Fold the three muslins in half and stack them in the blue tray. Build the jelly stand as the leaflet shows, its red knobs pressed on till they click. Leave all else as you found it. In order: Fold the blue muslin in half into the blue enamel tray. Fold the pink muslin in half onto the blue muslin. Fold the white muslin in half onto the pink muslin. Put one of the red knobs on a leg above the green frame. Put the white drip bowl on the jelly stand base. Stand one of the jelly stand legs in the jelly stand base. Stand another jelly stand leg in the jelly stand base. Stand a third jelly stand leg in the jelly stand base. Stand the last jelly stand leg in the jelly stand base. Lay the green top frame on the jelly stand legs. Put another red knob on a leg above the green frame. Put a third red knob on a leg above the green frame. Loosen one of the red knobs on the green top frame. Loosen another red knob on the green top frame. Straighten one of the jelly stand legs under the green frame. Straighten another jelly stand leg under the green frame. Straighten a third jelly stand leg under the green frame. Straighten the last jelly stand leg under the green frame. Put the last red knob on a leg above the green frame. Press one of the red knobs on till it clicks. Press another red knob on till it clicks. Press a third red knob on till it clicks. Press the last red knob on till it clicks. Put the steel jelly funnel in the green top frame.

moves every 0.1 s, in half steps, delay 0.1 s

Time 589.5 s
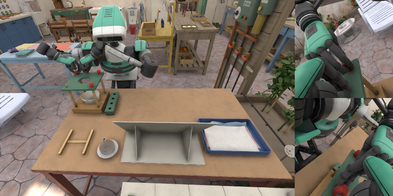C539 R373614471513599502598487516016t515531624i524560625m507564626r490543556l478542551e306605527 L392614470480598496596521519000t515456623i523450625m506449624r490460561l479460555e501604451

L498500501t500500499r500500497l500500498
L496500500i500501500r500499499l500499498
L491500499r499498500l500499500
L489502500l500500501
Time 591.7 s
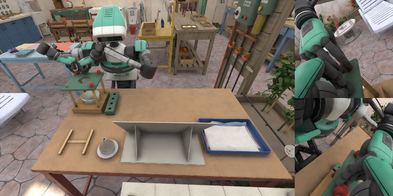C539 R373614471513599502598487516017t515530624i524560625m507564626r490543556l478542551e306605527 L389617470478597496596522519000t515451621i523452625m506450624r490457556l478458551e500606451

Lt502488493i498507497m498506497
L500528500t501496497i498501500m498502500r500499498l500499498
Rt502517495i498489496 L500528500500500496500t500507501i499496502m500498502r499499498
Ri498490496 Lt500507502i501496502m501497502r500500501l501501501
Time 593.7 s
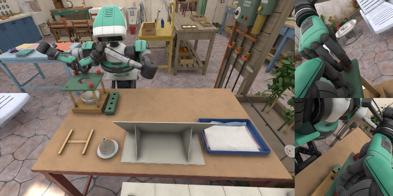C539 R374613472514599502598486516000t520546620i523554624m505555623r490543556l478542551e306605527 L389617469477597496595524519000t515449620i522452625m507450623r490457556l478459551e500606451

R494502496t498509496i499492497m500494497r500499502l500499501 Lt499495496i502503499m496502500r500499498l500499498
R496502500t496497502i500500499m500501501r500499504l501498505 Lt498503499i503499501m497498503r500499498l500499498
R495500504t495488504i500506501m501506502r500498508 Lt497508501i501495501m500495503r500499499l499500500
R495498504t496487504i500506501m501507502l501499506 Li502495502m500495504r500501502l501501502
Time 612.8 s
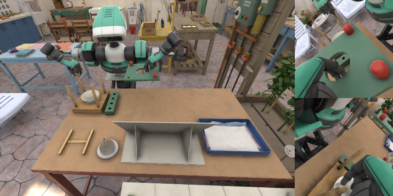C539 R373619470500600500599500516012t515528624i515566625m506543575r491540566l479539560e306604525 L508607452499600500600501498057t515489624i524416626m507416625r490457556l478458551e562607508

hold
Rt500504500i500497500l500500499
hold
R500500500t500504500i500496500
Rt500503500i500496500
Rt500503500i500496500
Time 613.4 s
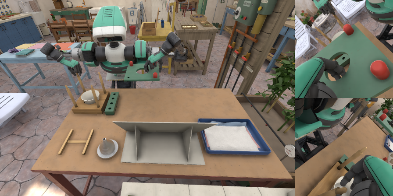C539 R373619470500600500599500516006t515532624i515563625m506543574r491540566l478539559e306604525 L508607452499600500600501498057t515489624i524416626m507416625r490457556l478458551e562607508

Rt500503500i500496500
Rt500503500i500496500
Rt500503500i500496500
Rt500499500i501495500
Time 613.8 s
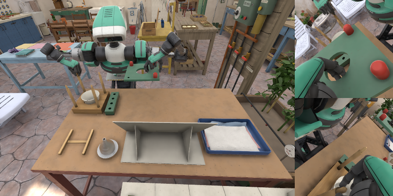C539 R373619470500600500599500516002t515534624i516558625m506543574r491540566l478539559e306604525 L508607452499600500600501498057t515489624i524416626m507416625r490457556l478458551e562607508

Rt500503499i500497499m500500499r500500499
Rt501508497i501493497m500500497r500500497l501500498
Rt501512496i501491496
Rm500500497r500500497l501500497
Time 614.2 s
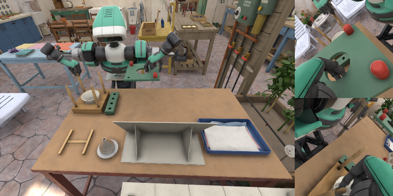C539 R373619470500600500599500516000t515535624i516557625m506544573r491540565l479539558e306604525 L508607452499600500600501498057t515489624i524416626m507416625r490457556l478458551e562607508

Ri502491497m500500497r500500497
Rm500500497l500500498
Rm500500497r499500497l500500498
hold
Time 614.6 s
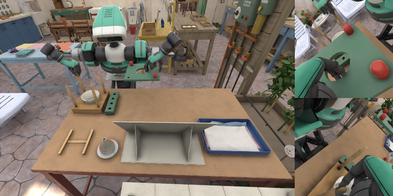C539 R373620470500600500599500516000t515536624i517557625m506544569r490540561l479539555e306604525 L508607452499600500600501498057t515489624i524416626m507416625r490457556l478458551e562607508

Rt501510497m500500497r500500497l500501498
hold
Rm500500497r500501498l500501498
R501498502
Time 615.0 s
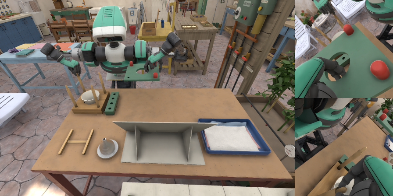C539 R373619470500600500599500516000t515536624i517557625m506544565r490540558l479540552e306604525 L508607452499600500600501498057t515489624i524416626m507416625r490457556l478458551e562607508

R503498503m500501498r500501498l500501498
R504498505
R504498505
Ri501490496m500500499r499502499l500501500
R501496502
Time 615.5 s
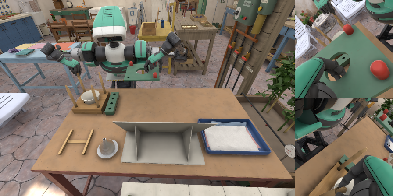C539 R374619470500600500599500516000t515536624i517557625m506545564r490541556l478541551e306604525 L508607452499600500600501498057t515489624i524416626m507416625r490457556l478458551e562607508

hold
R500494500
hold
hold
hold
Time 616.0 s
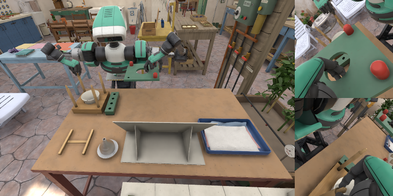C539 R374619470500600500599500516000t515535624i516556625m506545563r490543556l478542551e306604525 L508607452499600500600501498057t515489624i524416626m507416625r490457556l478458551e562607508

hold
R500494500
hold
R501492502 Lt505457488i498523496m499524493
Ri501493498
Rt501506498i500496499
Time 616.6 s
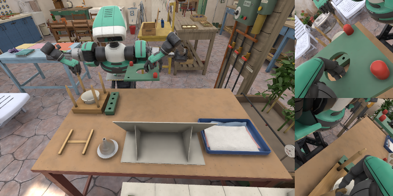C539 R374618471500600500599500516000t516539623i517553624m506545563r490543556l478542551e306604524 L508607452499600500600501498057t516489624i524416626m506416625r490457556l478458551e562607508

R499500498t500505499i500496499
Ri501495498
Rt499504499
Rt499502499i500497499
Rt500499500i500501501
Rt500498500i500502500
Rt500498500i500502500 Lt502457487m499523493
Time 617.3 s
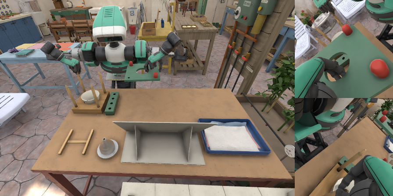C539 R374618471500600500599500516000t518541623i517553624m506545563r490543556l478542551e306604524 L508607452499600500600501498057t517489625i524416626m506417625r490457556l478458551e562607508

Rt499497500i499503500
Rt499497500i499503500
Rt498491501i498509501m500500503r500499504l501498502
Rt498491501i498511501m500499504l500499503
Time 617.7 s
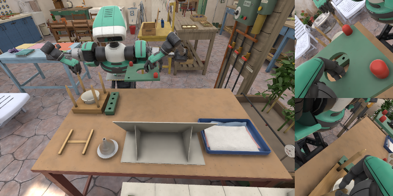C539 R374618471500600500599500516000t517537623i516557624m506545563r490543556l478542551e306604524 L508607452499600500600501498057t516489624i524416626m506417625r490457556l478458551e562607508

Ri499510501m500499508r500497504l501498505
Rt499496501i500504500r500499505l500499504
Ri500499500m500501504r500499505
Ri500498500m500500502r500500504l500500502
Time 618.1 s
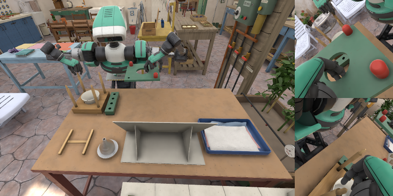C539 R374618470500600500599500516012t515528624i515568625m507543571r490540562l478540556e306604524 L508607452499600500600501498057t516489624i524416626m506417625r490457556l478458551e562607508

Ri500499500m500500502
Rr500500502l501500502 Lt501457488
Rm500500502r500500501
hold
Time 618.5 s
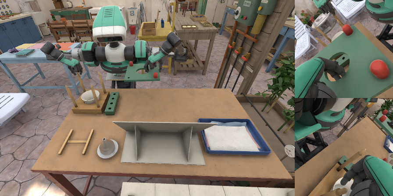C539 R374618470500600500599500516012t515528624i515566625m507543573r490540566l479540559e306604524 L508607452499600500600501498057t514489624i524417626m506416625r490457556l478458551e562607508

hold
R500492500
R502486499
R502482499
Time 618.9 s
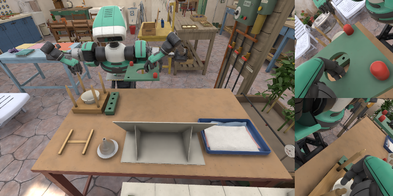C539 R374617470500600500599500516012t515528624i515566625m507543574r490540566l479540559e306604523 L508607452499600500600501498057t514489624i524417626m506416625r490457556l478458551e562607508

R502484499
R500488500
hold
hold
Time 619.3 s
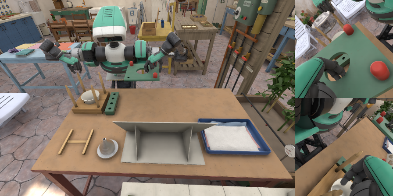C539 R374615470500600500599500516012t515528624i515566625m507543574r490540566l479540559e306603522 L508607452499600500600501498057t514489624i524417626m506416625r490457556l478458551e562607508

R500500500
Lt504457488
Rt500499500i500502501m499500501
Rt499490502i500512502m499501512
Rt499477502i501524502m498511532
Rt500467499i504531499m499540546
Rt501471496i508524497m500560536
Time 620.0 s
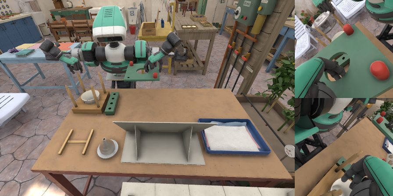C539 R374615470500600500599500516040t514512627i516586628m505548599r490540566l479540559e306603522 L508607452499600500600501498057t514489624i524417626m506416625r490457556l478458551e562607508

Ri507515496m502545516
Rt500492498i504506498m502527502
hold
Rm500505500
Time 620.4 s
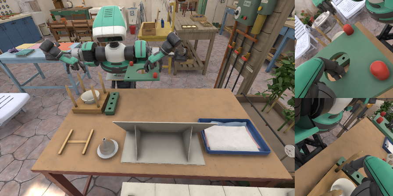C539 R374615470500600500599500516096t515488623i523602626m506604625r490540566l479540559e306603522 L508607452499600500600501498057t514489624i524417626m506416625r490457556l478458551e562607508

hold
hold
R500500500t500511502i501497500m500494500
R500502500t500517502i501491500m500489500
R498504501t500515501i500492499m500488500
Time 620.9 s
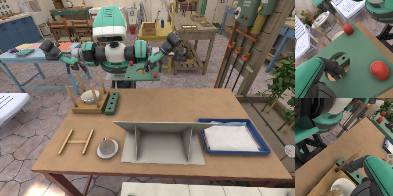C539 R375615470500600500599500516086t515497625i524597627m506600625r490540566l479540559e306603522 L508607452499600500600501498057t514489624i524417626m506416625r490457556l478458551e562607508

R498506501t500511500i500495498m500488500
R498508501t500510500i500494499m500488500
R500508500t500513500i500489500m500488500 Lt505457488m500523493
R500510500t500512500i500487500m500488500
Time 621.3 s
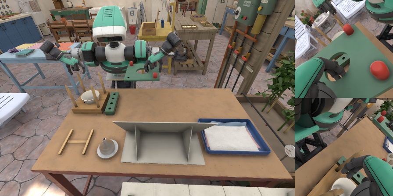C539 R374616470500600500599500516058t515512625i524586625m506585625r490540566l479540559e306604523 L508607452499600500600501498057t515489624i524417626m506416625r490457556l478458551e562607508

R498510501t500510500i500488500m500488500
R498508501t500509500i500488500m500488500
R500506500t500508500i500488500m500489500
R500506500t501503499i500498500m500498499
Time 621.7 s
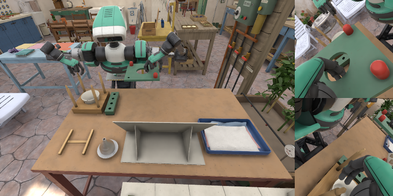C539 R374618470500600500599500516034t515523625i524572625m506571625r490540566l479540559e306604523 L508607452499600500600501498057t516489624i524417626m507417625r490457556l478458551e562607508

Rt500501500i500499500m500498500
Rt500501500i500499500m500499500
R501500502t500506499i500495499m500496499r500500499
Rt500501500i500499500m500499500r500501500
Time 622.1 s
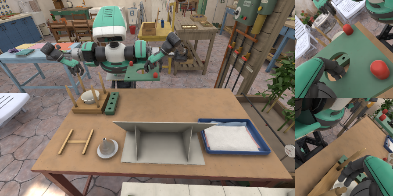C539 R374619470500600500599500516025t515527624i524568625m506567625r490540566l479540559e306604524 L508607452499600500600501498057t516489624i524417626m507417625r490457556l478458551e562607508

Rt500504499i500498500m500498500r500500499
Rt500498501i500500501m500500501r500500501l500499501
R500502500t500499500i500499500
R500506500
R501512502
R501520502
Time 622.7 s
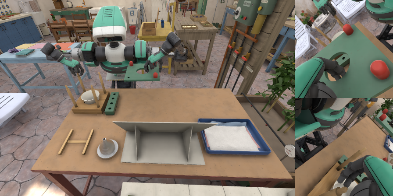C539 R374620470500600500599500516024t515528624i524566625m506566626r490540567l478539560e306604524 L508607452499600500600501498057t516489624i524417626m507417625r490457556l478458551e562607508

R501520502
R500518500
R500510500
hold
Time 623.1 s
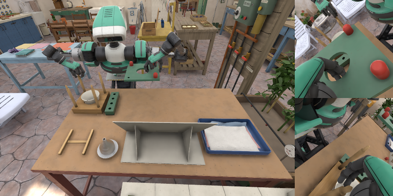C539 R375624470500600500599500516024t515528624i524566625m506566626r490540567l478539560e306604526 L508607452499600500600501498057t516489624i524417626m507417625r490457556l478458551e562607508

R501500502
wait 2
Rt500502500i500498500m500497500
Rt500504500i500495500m500494500
hold
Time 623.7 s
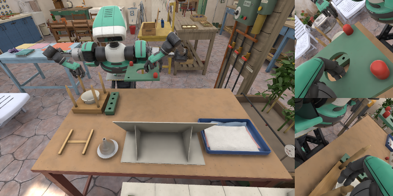C539 R375624470500600500599500516021t515529624i524565625m506565626r490540567l478539560e306605526 L508607452499600500600501498057t516489624i524417626m507417625r490457556l478458551e562607508

Rt500504500i500495500m500494500
Rt500499500i500495500m500494500
Ri500495500m500494500
Ri500495500m500500499
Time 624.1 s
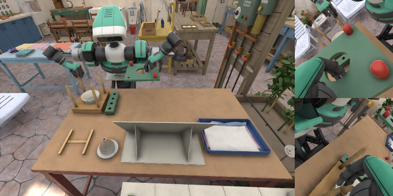C539 R375624470500600500599500516014t515530624i524558625m506559626r490540567l478539560e306604526 L508607452499600500600501498057t516489624i524417626m507417625r490457556l478458551e562607508

R498500501i500495500m500501499
Ri500495500
Rt500504499i499498499m500496499r500500499
Rt501509498i499496498m500494498r500500497l501501498
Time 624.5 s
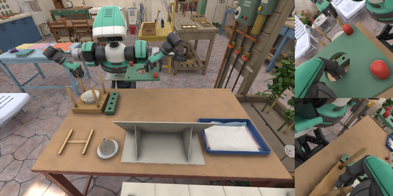C539 R375624470500600500599500516013t515529624i524555626m506559626r490540567l478539560e306605526 L508607452499600500600501498057t516489624i524417626m507417625r490457556l478458551e562607508

Rt501509498
Rt501511497i499496498m500495498r500500497l501500497
Rt501512497i498495498m499494498r500500497l501500497
Rt501513496m499493497r500500497
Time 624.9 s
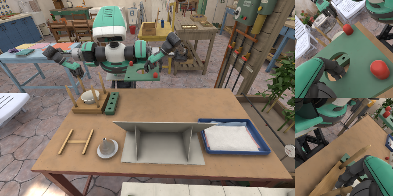C539 R374624470500600500599500516010t515531624i524554625m507557625r490540563l479539557e306605526 L508607452499600500600501498057t516489624i524417626m507417625r490457556l478458551e562607508

Rt501512497r500500497l500500498
Ri499494498r500500497l500500498
Rl500500498
Rr500501497l500501498
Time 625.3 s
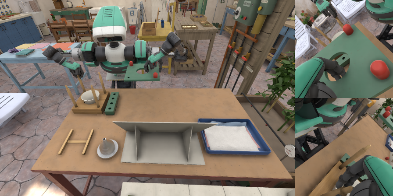C539 R374624470500600500599500516010t515531624i523555625m506557625r490540560l479539554e306605526 L508607452499600500600501498057t516489624i524417626m507417625r490457556l478458551e562607508

hold
hold
R499498503i499495498r500501499l500501499
R498498505
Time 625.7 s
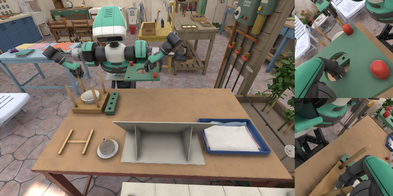C539 R374624470500600500599500516010t515531624i524554625m506557625r490541557l478541552e306605526 L508607452499600500600501498057t516489624i524417626m507417625r490457556l478458551e562607508

R498500505
Rr499501499l500501499
R499500503
hold
hold
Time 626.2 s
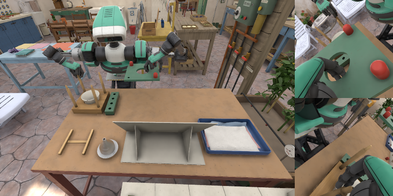C539 R374624471500600500599500516010t515531624i524554625m506557625r490542556l478542551e306605527 L508607452499600500600501498057t516489624i524417626m507417625r490457556l478458551e562607508

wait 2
R498498501
R498496501
R500494500
Rt501513496m500492496r500501500 Lt502457488
Rt501515495
Rt501517494i498494497m500491495
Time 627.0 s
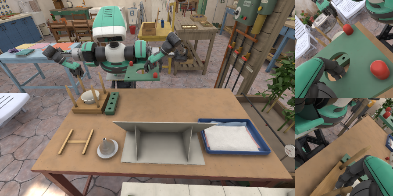C539 R374624471500600500599500516010t515531624i524554625m506557625r490543556l478542551e306605527 L508607452499600500600501498057t515489624i524417626m507416625r490457556l478458551e562607508

Rt501518494m499490495
Ri498493497
hold
hold
R501500502
Rt501511497i500496499m500492496
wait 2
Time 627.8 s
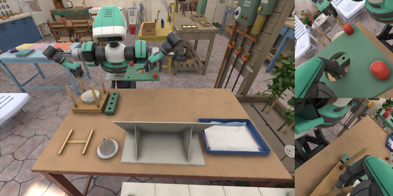C539 R374624471500600500599500516009t514531624i524554625m505557625r490543556l478542551e306605527 L508607452499600500600501498057t514489624i524417626m507416625r490457556l478458551e562607508

R498500501t500506498i499498499m500496498 Lt504457488
Rt500501500i499500500m499500500
Rt500499500i499501500m500501500
Rt500499500i500502500m500501500
Rt500498500i500502500m500502500
Rt500497500i500503500m500503500
Rt500492500i500513500m500511500r500499502l501498502
Ri500513500m501510500r500498506l500499503
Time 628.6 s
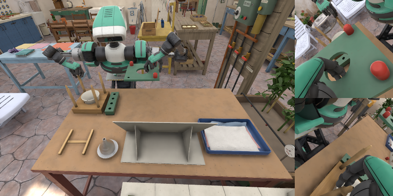C539 R374624471500600500599500516017t514528624i524558625m505561626r490543556l478542551e306605527 L508607452499600500600501498057t515489624i524417626m507416625r490457556l478458551e562607508

Rt501497500r500499505l501498506
Rr500499503l500499504
Rr500500502
Rr500500502l500500502 Lt505457488
